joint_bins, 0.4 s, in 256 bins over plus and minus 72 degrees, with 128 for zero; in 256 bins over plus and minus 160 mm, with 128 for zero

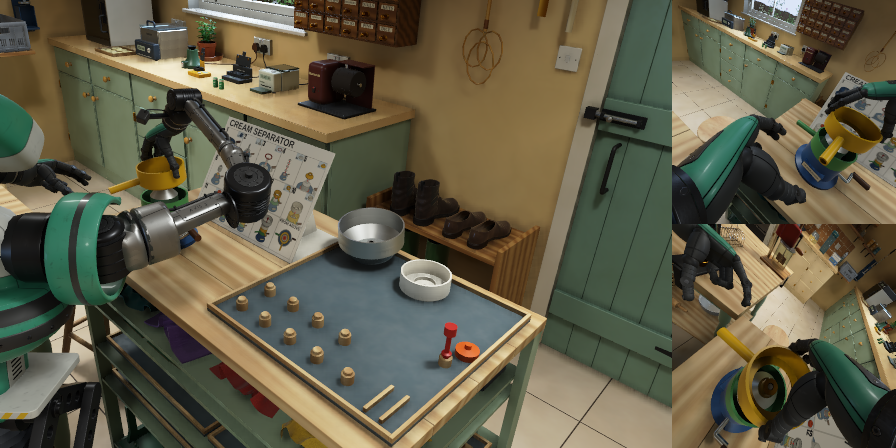R joints 109 57 -76 94 102 -75 -9, 559 -200 201, -1 -1 -100, 68 74 -1, 96, tips 16 -17 120, 21 114 120, 4 110 123, -13 105 122, -28 103 103. L joints 56 39 -38 129 47 -67 91, 494 -13 172, 7 -81 -58, -100 -10 1, 86, tips 15 4 124, 24 -97 125, 6 -97 126, -10 -41 66, -22 -39 60. Torso joints 193. Base. Camera -787 -567 738, 89 -6 -45, -4 -100 5

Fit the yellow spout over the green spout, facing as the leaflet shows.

123 133 125 131 133 138 125 255 128 119 126 129 133 127 128 130 128 129 130 127 128 128 128 128 128 128 128 128 128 128 229 128 128 128 128 128 128 128 128 128 128 128 128 128 128 128 128 128 128 128
